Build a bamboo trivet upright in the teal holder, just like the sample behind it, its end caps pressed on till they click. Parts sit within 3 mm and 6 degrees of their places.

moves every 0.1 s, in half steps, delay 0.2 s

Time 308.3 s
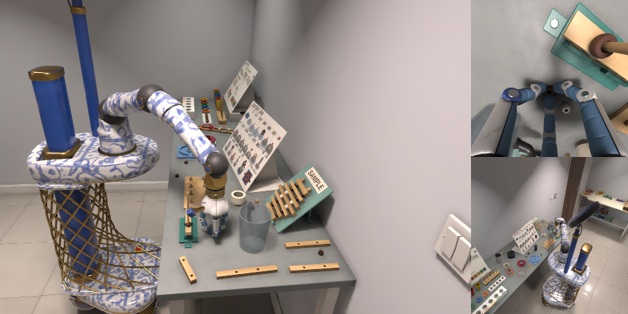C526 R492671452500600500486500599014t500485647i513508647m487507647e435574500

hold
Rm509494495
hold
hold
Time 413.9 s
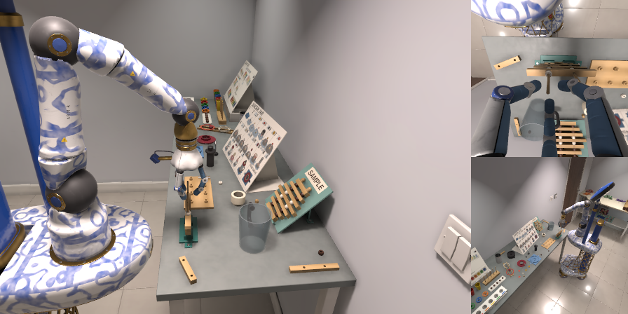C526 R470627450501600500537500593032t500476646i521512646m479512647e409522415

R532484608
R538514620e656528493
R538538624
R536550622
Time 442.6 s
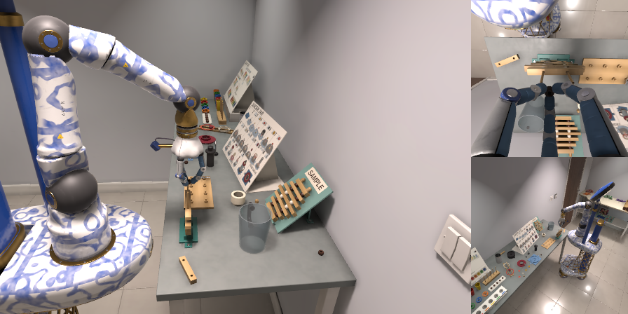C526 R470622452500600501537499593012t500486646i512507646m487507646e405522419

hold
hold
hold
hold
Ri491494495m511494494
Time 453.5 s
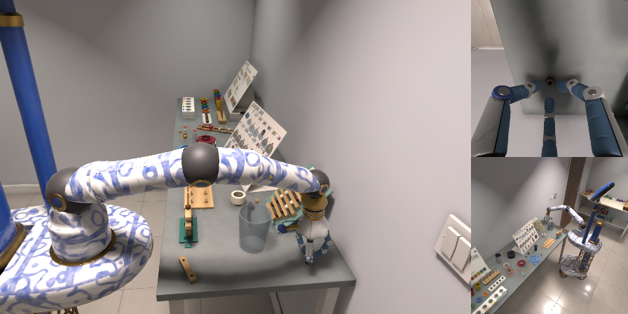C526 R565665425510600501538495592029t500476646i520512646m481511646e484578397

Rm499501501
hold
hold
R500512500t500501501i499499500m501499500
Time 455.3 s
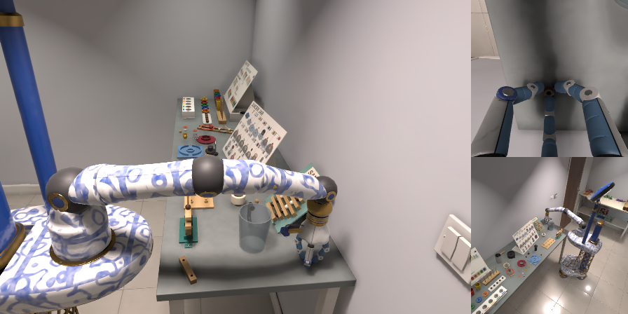C526 R564672426500600500537499593019t500482646i515509646m485509646e488588402

Rt500501500i500501500m500499500
Rt500503499i496498498m504497498
Rt500506497i492495495m508495495
Rt500508496i489494494m511493494
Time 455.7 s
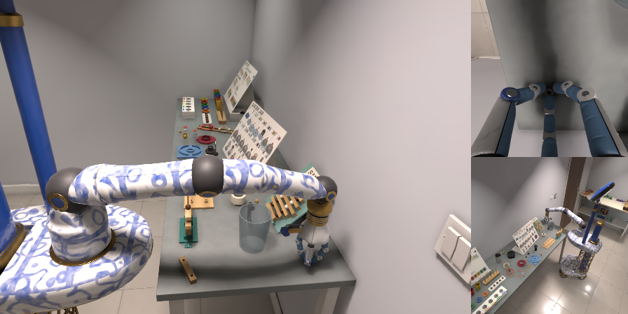C526 R564671426500600500537500593015t500484647i513508647m487508647e488588402

hold
Ri491495495
Rm510494495
hold
R500500502
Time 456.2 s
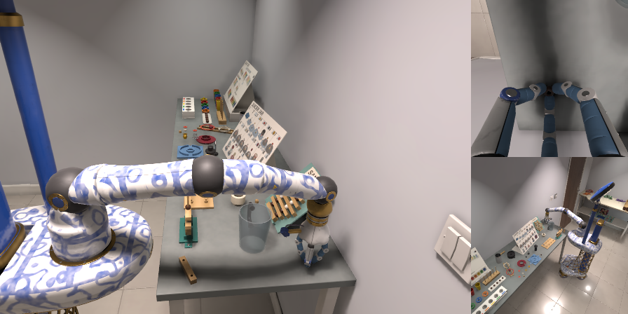C526 R564672425500600500537500593012t500485646i512507646m488507646e488588402

R500482502
R496458502
R480424506
R462400514e472418478
R440390524e460402476
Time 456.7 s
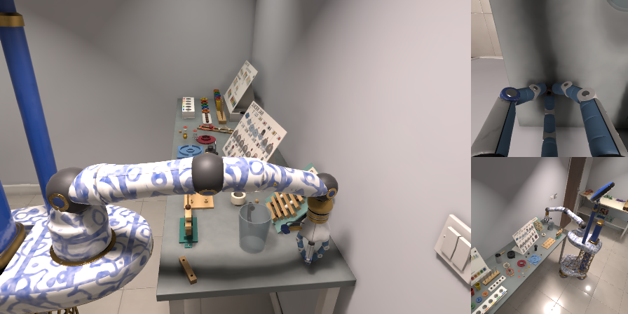C526 R563666426500600500537500593012t500485646i512507645m488507646e486581401

R422394532e448396478
R404406538e438396482
R392420540e432400488
R382438542e428408494
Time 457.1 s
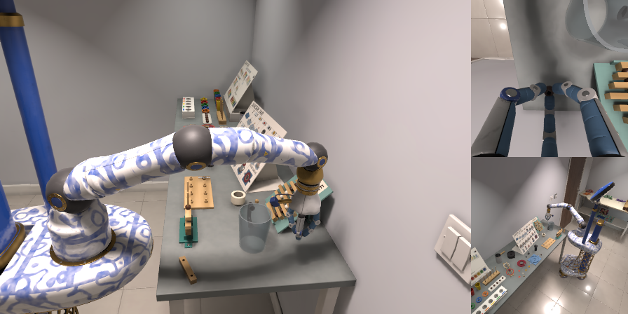C526 R552646431501600500537499593012t500485646i512507645m488507646e479565397

R376454546e426418500
R372466550e424428506
R372472550e424436512
R370476551e422442518
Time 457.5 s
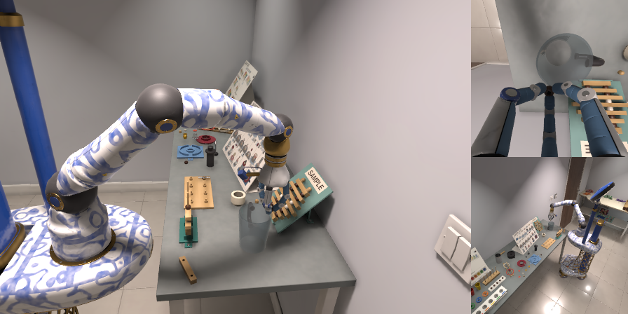C526 R529633440501600500537499593012t500485646i512507645m488507646e463545396

R368478553e420446524
R370478553e416452528
R372480552500498502500e412458532
R376480550
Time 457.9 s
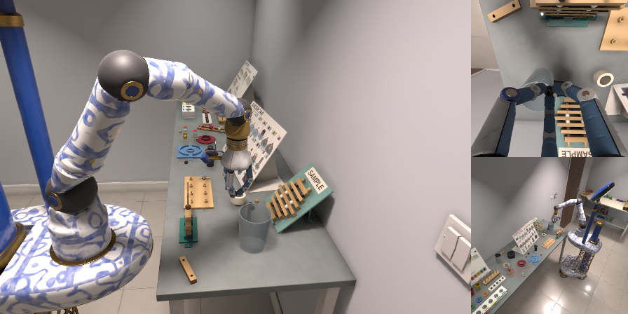C526 R499627452501600500537499593012t500485646i512507645m488507646e441529402

R386482546500500504500
R410486536
R440492524
R470496512
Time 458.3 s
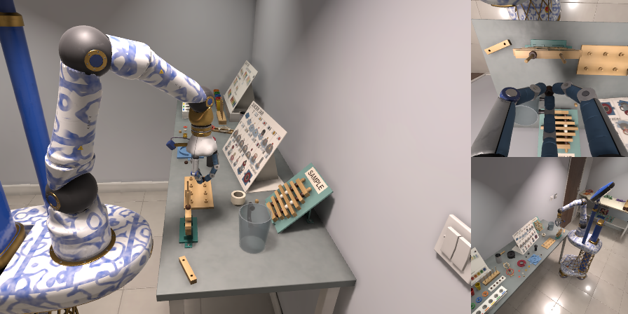C526 R477623462501600500537500593012t500485646i512507645m488507646e426524408

R490498504
hold
hold
hold
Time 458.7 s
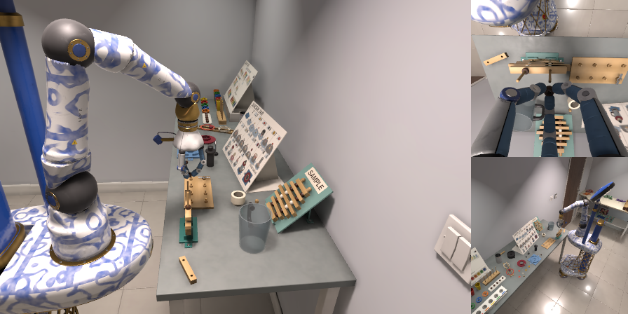C526 R469622465500600500537500593012t500485646i512507645m488507646e418522412

R500500500
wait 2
R494514500
R488526500
R492524500
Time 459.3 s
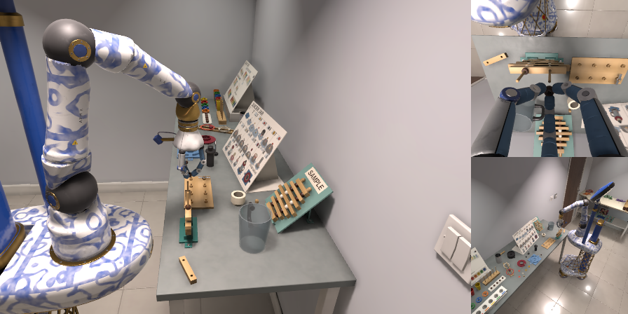C526 R468622465500600500537500593012t500485646i512507645m488507646e419522412

R500516500
R504510500
R502508500
R498504500
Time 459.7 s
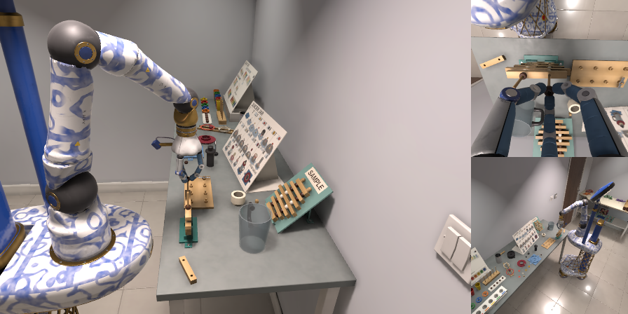C526 R467626465500600500537500593012t500485646i512507645m488507646e422523411

hold
Ri492495496m510494494
hold
R500502500
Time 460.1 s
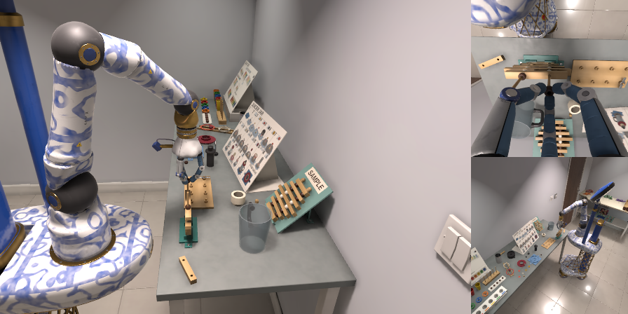C526 R467627465500600500537500593012t500485646i512507645m488507646e423523410

R500514500
R500528500
R502542500
R502548500
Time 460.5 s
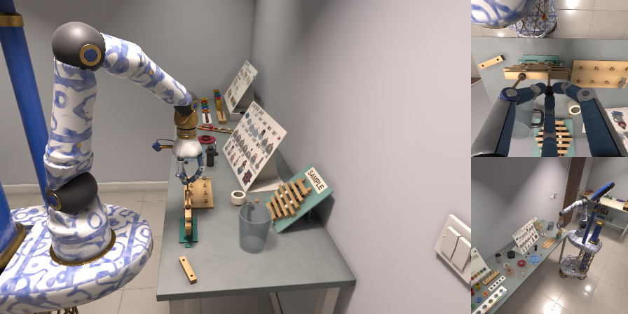C526 R467629465500600500537500593012t500485646i513507646m488507646e426524410

R500546500
R500536500500500498500t500506497i493497497m507495496
R500520500t500502499i498499499m502498499
Rt500499500i501500500m499500500
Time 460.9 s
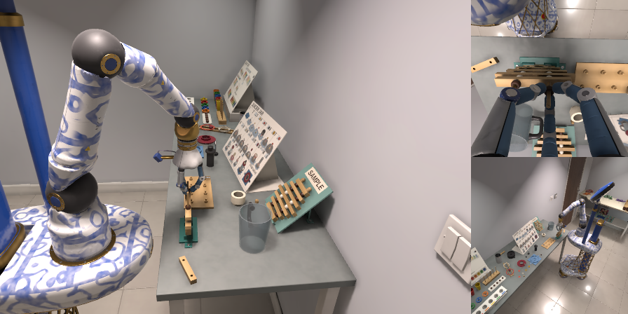C526 R467638465499600500537500593012t500485646i513507646m489507646e434526409

R500500500t500499500i501501500m499501500
Rt500498500i502501500m499501500
Rt500498500i502501500m498501500
Rt500495500i504502500m496502500
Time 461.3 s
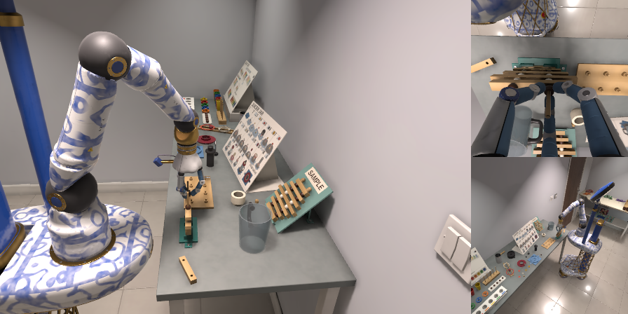C526 R467641465500600500537500593015t500484646i514507646m487508646e435527410

Ri504502500m495502500
Ri503502500
hold
hold
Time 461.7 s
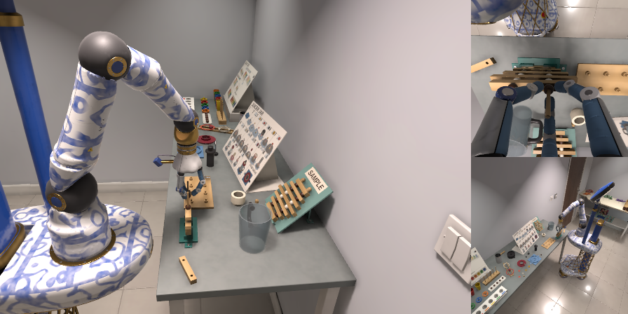C526 R467641465500600500537500593024t500479646i518509646m483510646e435527410

hold
R500480498i501501500
R500456498
R498428498e438480496
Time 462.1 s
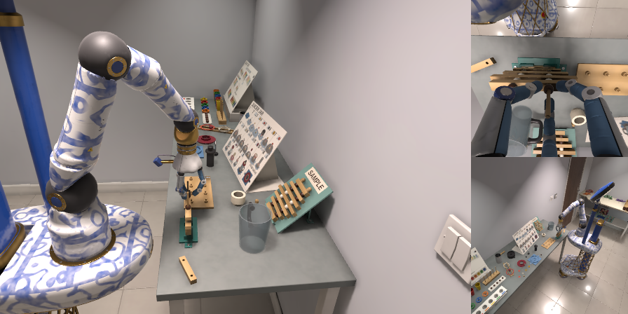C526 R467641465500600500537500593026t500478646i519510646m482510646e435527410

R500410500
R512414498500502502500
R528432494500506502500t500496500i503502500m497502500
R564464484500518502500t500491500i507504500m492505500
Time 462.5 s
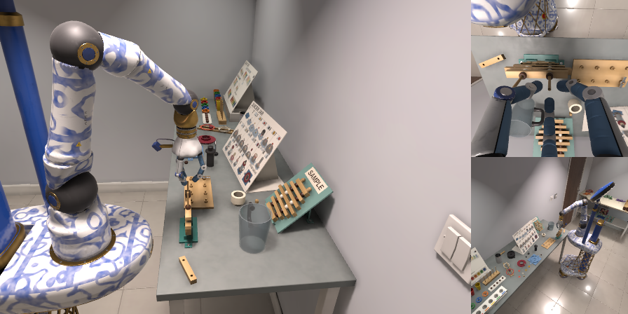C526 R468623465501600500537499593027t500478646i519511646m482510646e419522411

R592498474500530500500
R598540472500534500500t500494500
R586566476500528498500
R562564484500516498500
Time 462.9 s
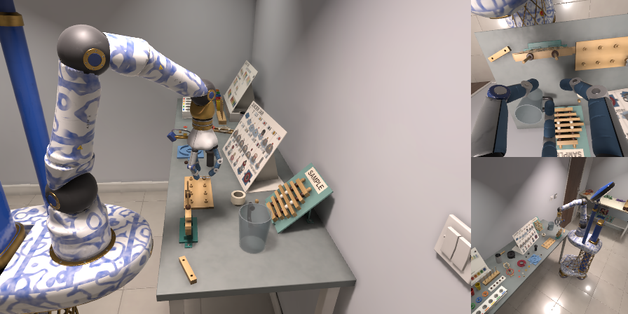C526 R482620461499600501551500586042t500470646i525514646m475514646e427524407

R538548490500508498500
R516524496
R504508500
hold
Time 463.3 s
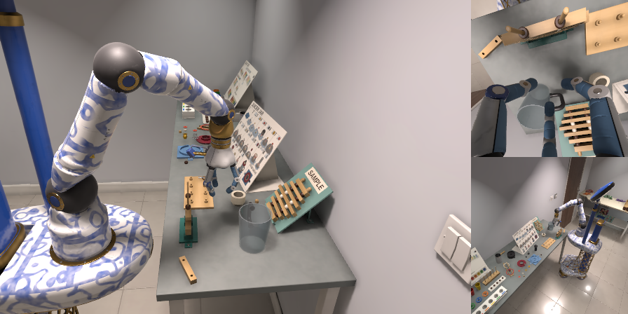C526 R493632458499600500560500580045t500469646i526515646m474515646e444531404

hold
hold
B500502500
B500504500
B500508500
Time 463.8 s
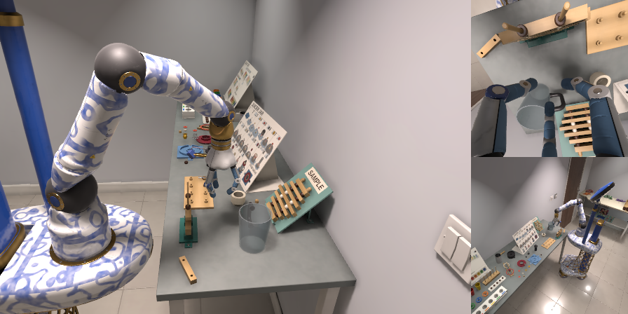C526 R493632458500600500560500580045t500469646i526515646m474515646e445531404

B500511500
B500514500
B500517500
B501521500
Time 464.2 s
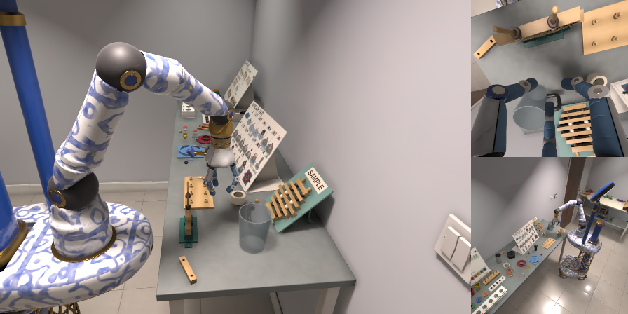C526 R493632462500600500560500580045t500469646i526515646m474515646e444531408

B501524500
B501527500
B500530500
B500533499
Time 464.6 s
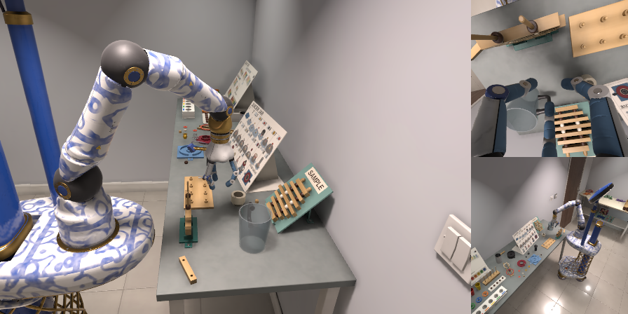C526 R492632472500600500560500580045t500469646i526515646m474515646e443531418

B500535499
B501537500
B501540500
B501543500
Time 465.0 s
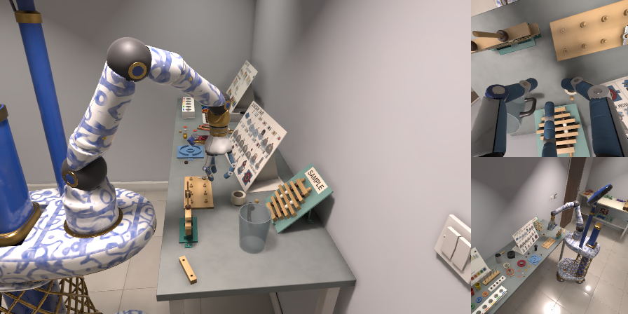C526 R490632484500600500560500580045t500469646i526515646m474515646e442531429

B501545500
B501546500
B500549499
B500551499
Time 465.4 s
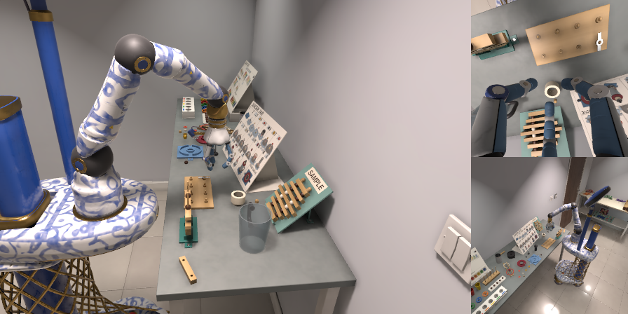C526 R488632502500600500560500580045t500469646i526515646m474515646e440531446

B501552500
B501553500
B501555500
B501556500
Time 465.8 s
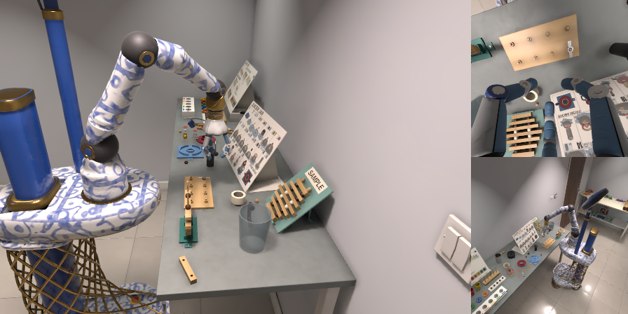C526 R486632524500600500560500580045t500469646i526515646m474515646e437531467

B501557500
B501557499
B501558499
B501558500
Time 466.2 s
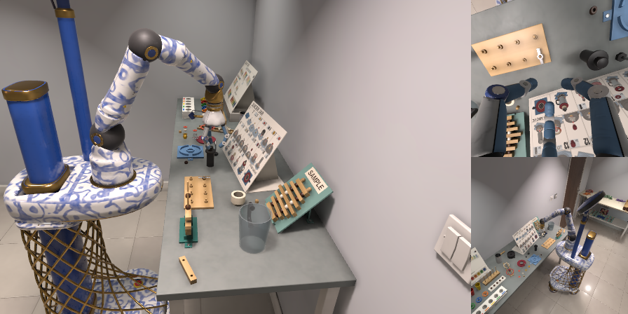C526 R483632547500600500560500580045t500469646i526515646m474515646e435531491

B501559500
B501559500
B501559499
B501558500
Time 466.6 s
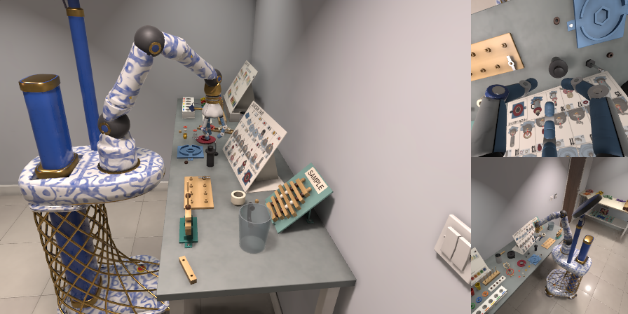C526 R480632575500600500560500580045t500469646i526515646m474515646e431531521

B501558500
B501557500
B501557499
B501555499
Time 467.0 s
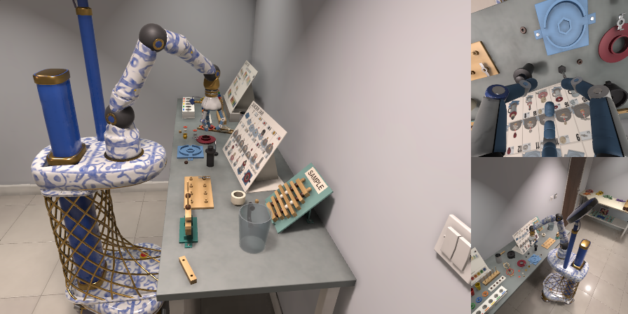C526 R478632596500600500560500580045t500469646i526515646m474515646e429531539

B501554500
B501552500
B500551500
B500549500
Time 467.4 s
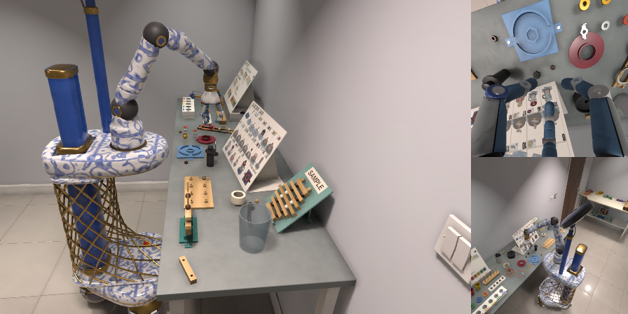C526 R475632622500600500560500580045t500469646i526515646m474515646e426531568

B501547500
B501545499
B501543499
B501541500
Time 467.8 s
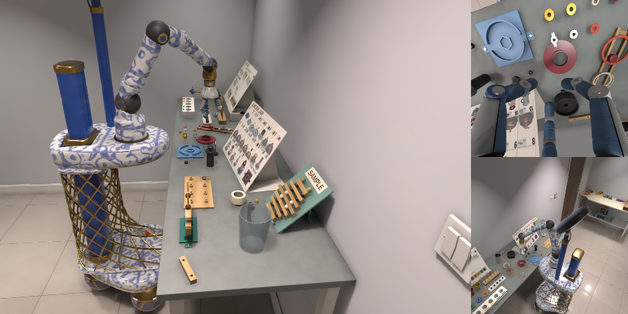C526 R473632639500600500560500580045t500469646i526515646m474515646e424531583

B501538500
B500536500
B500533500
B500530500
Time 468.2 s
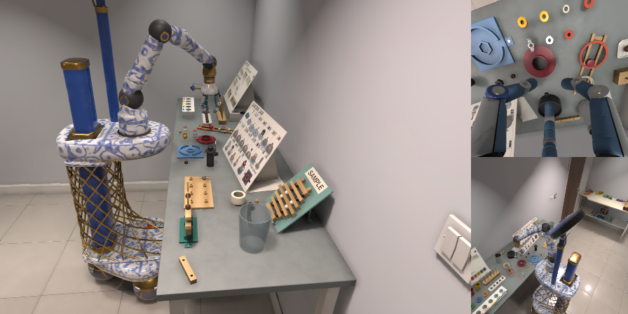C526 R472632656500600500560500580045t500469646i526515646m474515646e423531601

B501527500
B501524500
B501521500
B500518500
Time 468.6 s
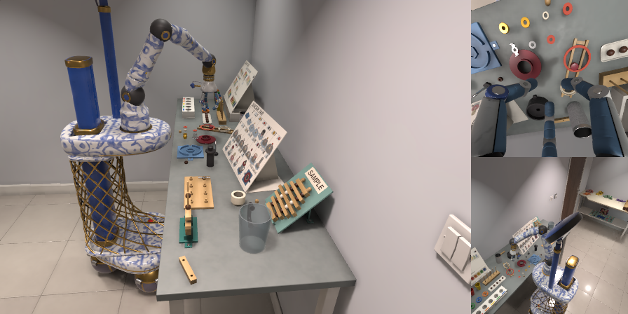C526 R470632668500600500560500580045t500469646i526515646m474515646e421531613

B500515500
B500512499
B500508499
B500505500
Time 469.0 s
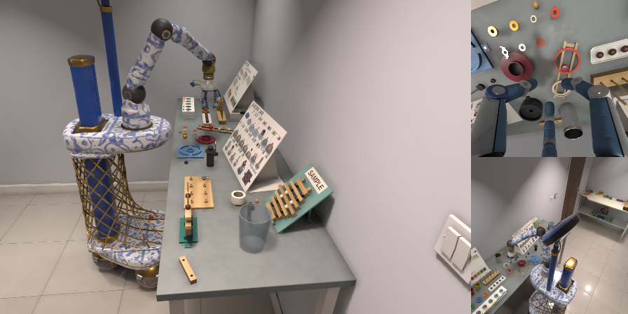C526 R469632675500600500560500580045t500469646i526515646m474515646e420531621

hold
hold
hold
R502500498
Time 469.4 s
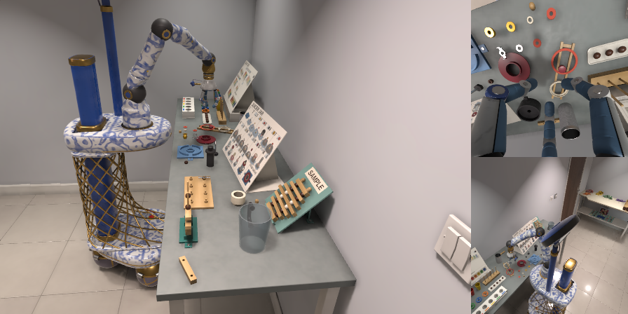C526 R469632677500600500560500580045t500469646i526515646m474515646e420531624

R516504494500504500500
R536508488502512498500
R566514480504526496500
R590518474504538496500
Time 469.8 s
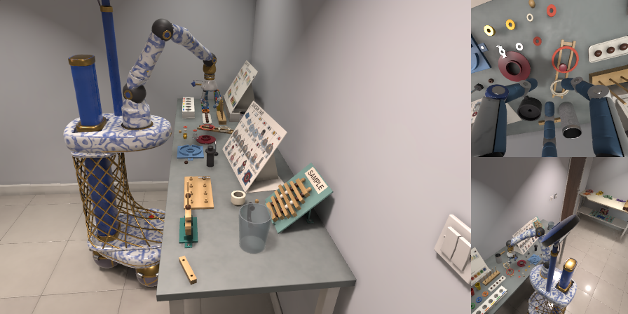C526 R473633676500600501564499577045t500469646i526515646m474515646e422532623

R606526468506544496500
R614528468506544494500
R616528468506540494500
R618530468506534494500
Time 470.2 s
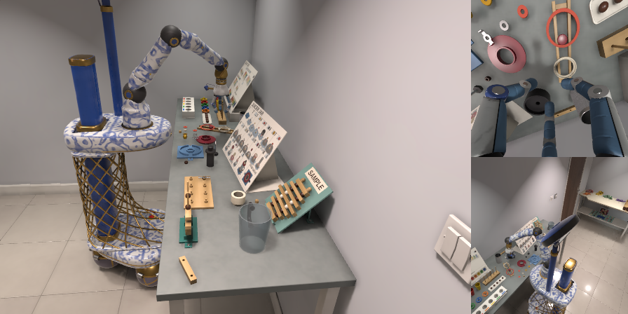C526 R494638669503600504583495555045t500469646i526515646m474515646e433540622

R618532468506530496500e566568496
R616532470504530496500e566574500
R618536472504530496500
R616542472506528496500
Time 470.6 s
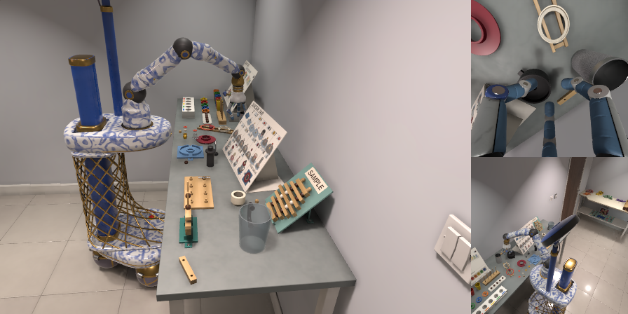C526 R515644663505600506593493537045t500469646i526515646m474515646e444549621

R606546476506526496500
R596548480504524496500
R570542488502516496500
R546532492
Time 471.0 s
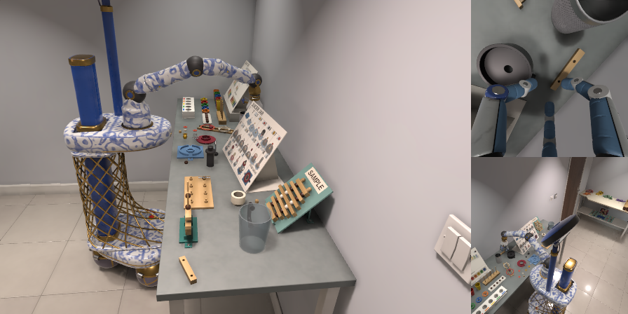C526 R540654657508599508598491516045t500469646i526515646m474515646e460575626

R522516496
hold
R502500500500500498500
hold
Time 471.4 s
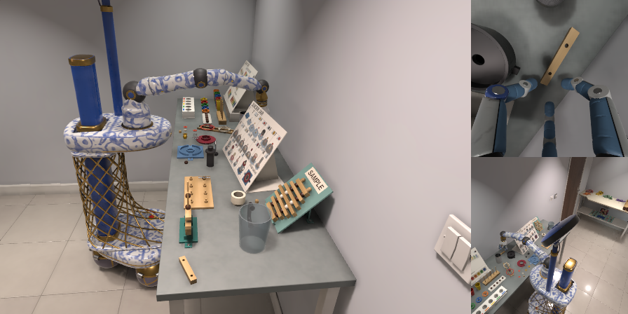C526 R546659656509599508599490513045t500469646i526515646m474515646e463584629

R500502500t500502500i498499500m502499500
R502512506
R502526510500498500500t500505499i493496498m507496498
R504536512t500500501i499500500m500500501
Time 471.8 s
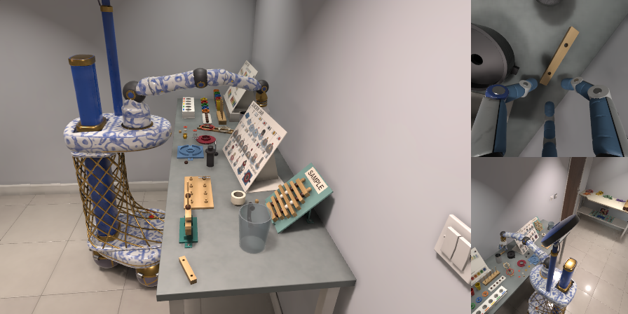C526 R547659656510599508599489513044t500470646i526515646m474515646e463584629

R506538510500498498500t500503499i496498499m504498499
R504534508t500500501i502501501m498501501
R502528506i502501501
R502522504
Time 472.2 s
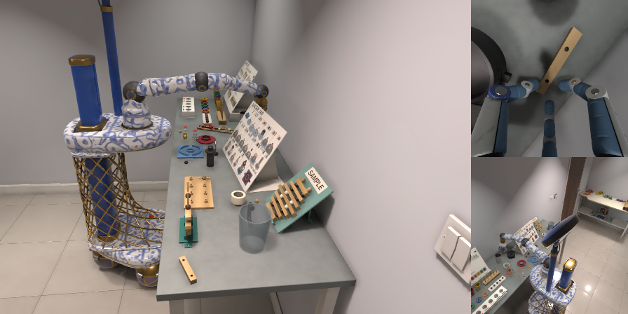C526 R548667658510599508598489514036t500473646i522513646m478513646e464589631

R502520502
R502512500
Rt500499500
hold
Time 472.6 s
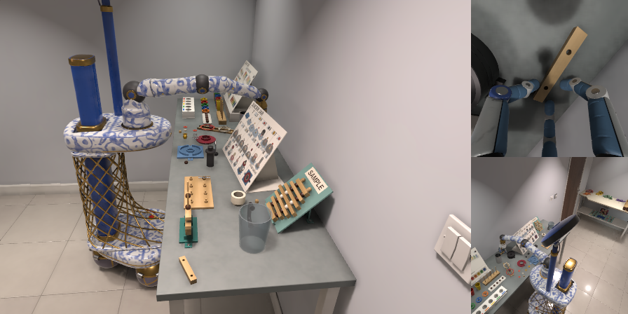C526 R548671659510599508598489514039t500473647i524514646m476514646e464592632

Rt500502500i498499500m502499500
Rt500504500i496498500m504498500
hold
Rt500504500i496498500m504498500
Rt500503501i496498500m504498500
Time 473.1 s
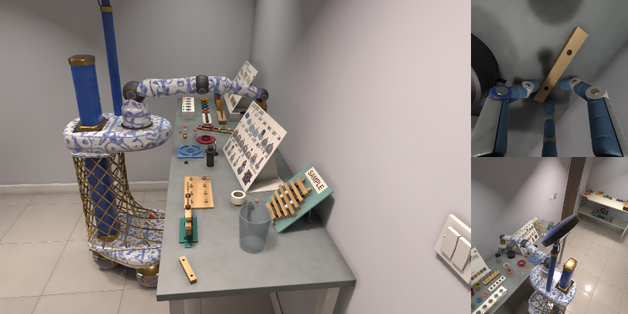C526 R548671659510599508598489514034t500476646i522513647m478513646e464592632

Rt500503501i496498500m504498500
Rt500503501i496497500m504497500
Rt500499500i496497500m504497500
Ri500499500m504497500
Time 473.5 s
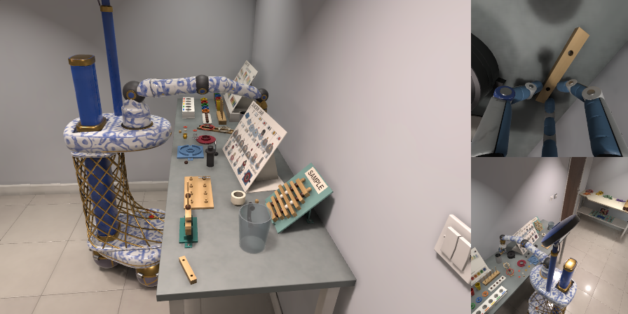C526 R548671659510599508598489514027t500479646i518511647m482511647e464592632

Rm505496500
Rm505496499
R500504500i501500500m503497500
Rt500502499i495497498m504497497
